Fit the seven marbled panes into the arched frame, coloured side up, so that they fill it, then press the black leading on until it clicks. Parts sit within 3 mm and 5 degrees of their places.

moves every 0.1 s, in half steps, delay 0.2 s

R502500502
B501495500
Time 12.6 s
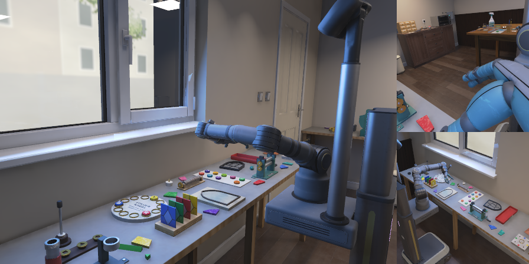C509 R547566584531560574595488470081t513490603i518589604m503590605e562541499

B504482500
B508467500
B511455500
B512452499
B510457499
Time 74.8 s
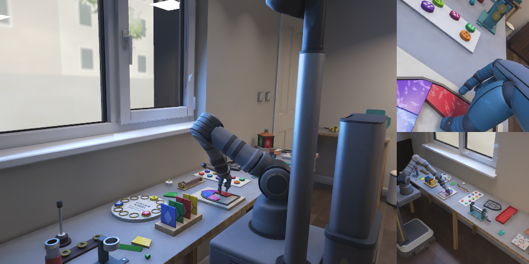C509 R533618571488599511567500574025t512513605i512565606m505536558e508531479

R479470491505494507500
R459454488512486516500t500495500i500505500
R439446489520474527500t500489500i500511500
R422450493525466536500t500485500i500515500
R414454496526460542500t500487500i500513500
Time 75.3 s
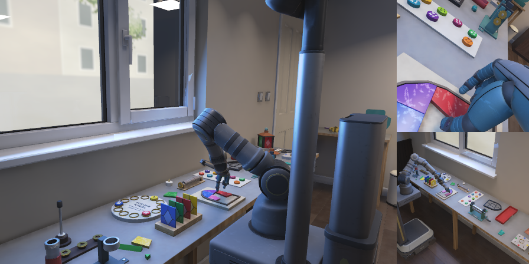C509 R527612569479597515562501579032t512509605i512570606m505536562e513523476

R408452497526456544500e669414549
R396442495528452546500t500496500
R383438485523448548500
R373446472517444547500
R371452457512442544500
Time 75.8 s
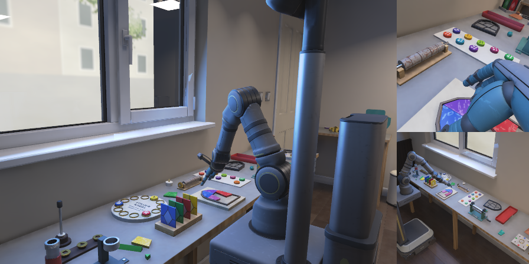C509 R507603568447582520535500594052t512496605i512583606m505536562e542507485

R373460443504440539500
R375466429501440533500
R380472418499440524500
R384476408498442516500
R392478397497442510500
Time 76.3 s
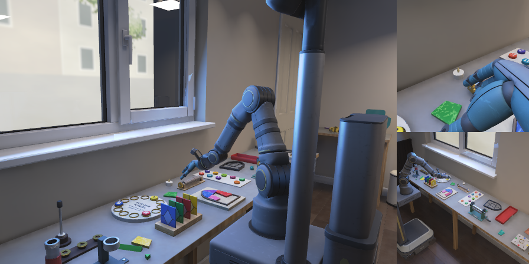C509 R480593555424565496494499600052t512496605i512583606m505536562e551507489

R399482388498442502500
R410484380499442496500
R420486371504442488500
R433488365509442483500e487492476
R445492363513442478500
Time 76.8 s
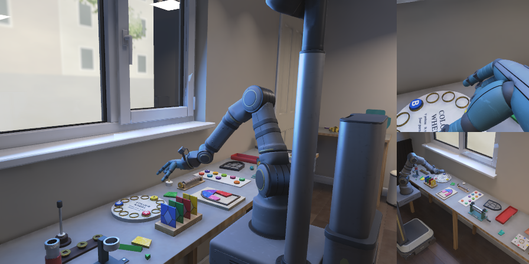C509 R461589531431564466455500589052t512496605i512583606m505536562e550507489

R458498360518444474500
R470504360524444471500
R484512362533446470500
R495520366539446469500
R506532372543448470500
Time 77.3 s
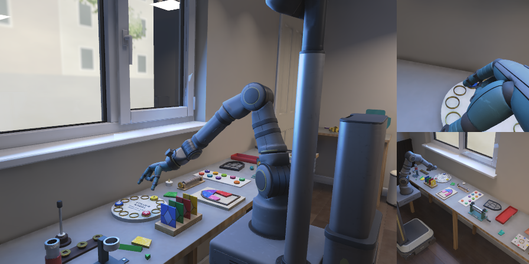C509 R453589501461580454424500565052t512496605i512583606m505536562e548504481

R515546379546450472500
R520568392546454476500
R521588408543462480500
R515602436532474486500
R508600459521484493500
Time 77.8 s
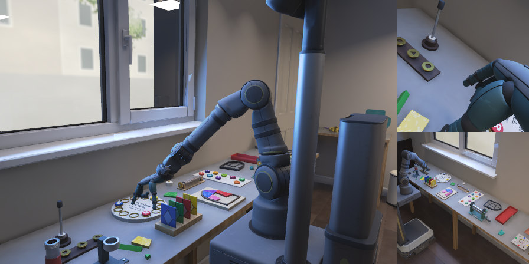C509 R457601478490596475406500535052t512496605i512583606m505536562e544503474

R503582478508492497500e457550589
R498558488
R499534496
hold
hold
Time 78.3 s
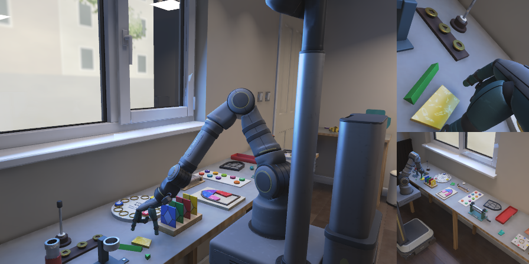C509 R458617472495598483404500528052t512496605i512583606m505536562e535511489

hold
R500500500
hold
R498498498
R493496493500496500500
R490498488500492500500
R490512488500492500500
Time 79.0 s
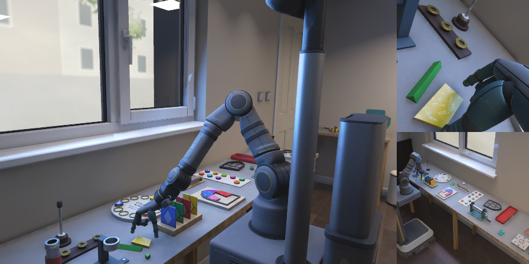C509 R458617472495598483404500528052t512496605i512583606m505536562e535512489

R494528489500494500500t500503500i500498500
R497532495t500504500i500497500
R498528498
Rt500503500i500497500
R500508500t500503500
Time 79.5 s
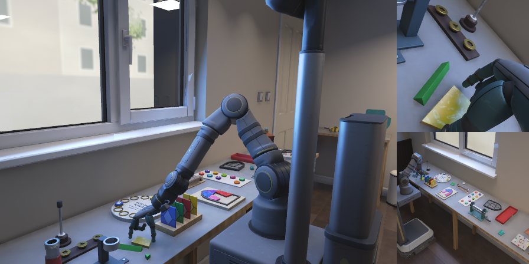C509 R456622470496598483403500524047t512499605i512580606m505536562e531516493

Rt500503500i500497500
Rt500503500
Rt500503500i500498500
Rt500503500i500498500
Rt500503500
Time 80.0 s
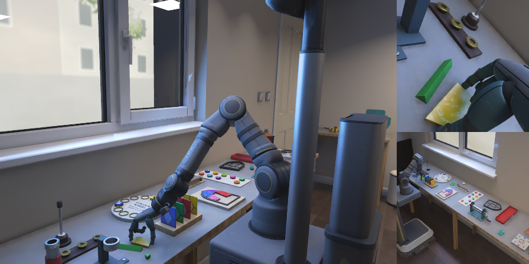C509 R456623470496598483403500524040t512504605i512576606m505536562e531517494

Rt500499500i500502500
Rt500504500i500496500
Rt501509500i501490500m500500498
Rt501513500i501487500m500500497
hold
R502500502t501514499i501487500m500500497
Rm500500497
hold
Rm500500497
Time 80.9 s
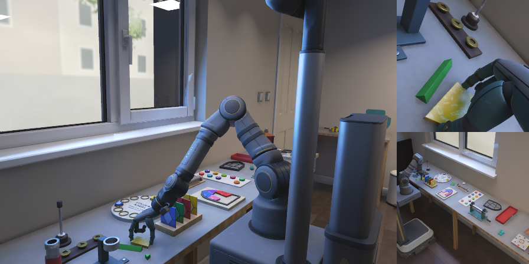C509 R456623470496598483403500524037t513506605i513574606m505536557e531517494

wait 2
R501470504m500501498
R503438508
R505400519494506501500
R503378533485514504500
R497376552472528512500
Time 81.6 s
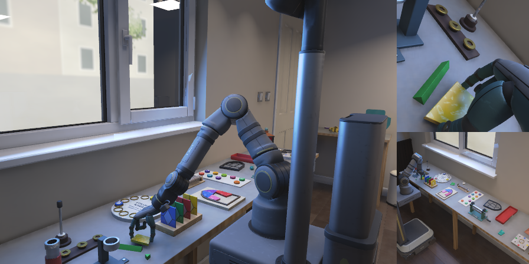C509 R457619470496598483403500524037t513506605i513574606m505537554e533514491

R488388567461542519500
R487420575459548520500e552488505
R488446571461548521500e543504539
R490462567465546521500e529504535
R492470570466548523500e512498504
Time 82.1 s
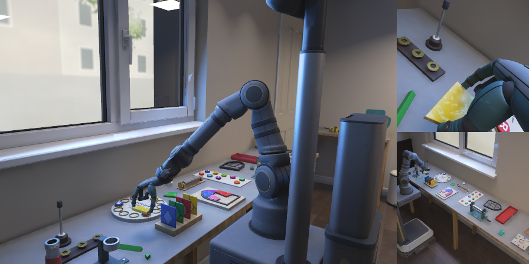C509 R455596481481592465411500547038t513506605i513574606m505537553e547503479

R493474574468554528500e497494481
R496478584469560532500e488494474
R501482593473566536500e484498482
R508486600476572537500
R513492603480576538500
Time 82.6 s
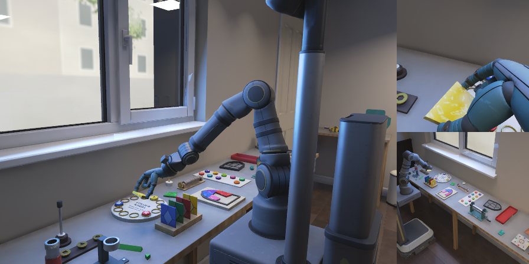C509 R452590495451576457434500575038t513506605i513574606m505537553e548503478

R521496606487578534500
R529502605491580533500
R537506604496580528500
R544510603499582524500
R550512600499582518500
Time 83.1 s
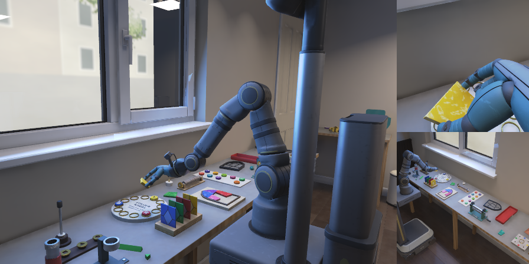C509 R454588517418554484481500598038t513506605i513574606m505537553e543504479

R555514597502584514500
R562516592501584508500
R566518586501584504500
R571520581498584498500
R574520575495584495500
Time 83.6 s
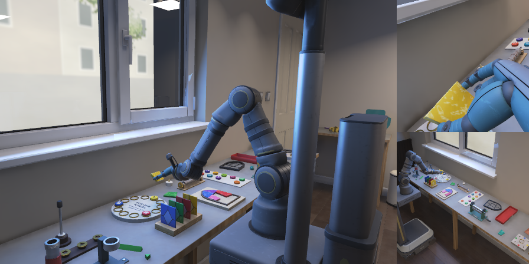C509 R465590539417545534538500592038t513506605i513575606m505537553e536508482

R577522570489584490500
R580522562485582490500e476532537
R581524554480580487500
R582524548473580488500
R583526542467578489500
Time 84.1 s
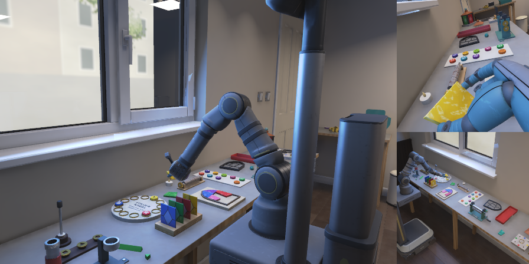C509 R481594556452551572583500556038t513506605i513575606m505537553e530514488

R584526534461576492500
R583528528456574496500
R583528524454572499500
R580528518451572503500
R581530514448570509500
